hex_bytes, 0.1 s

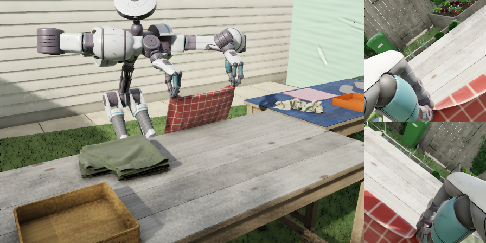R -41 372 1434, 9 99 -11, 62 -14 -77, 0, tips 21 40 152, 29 55 152, 7 52 150. L 257 364 1610, 6 99 -12, -42 14 90, 0, tips 19 -41 153, 29 -54 152, 7 -56 153. Base. Camera 1383, -1 33 94, 100 2 0

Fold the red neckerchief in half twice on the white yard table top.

7F086A86F800800800FFF8008008008008008008008008007F479386C800800800FFF800800800800800800800800800800800800
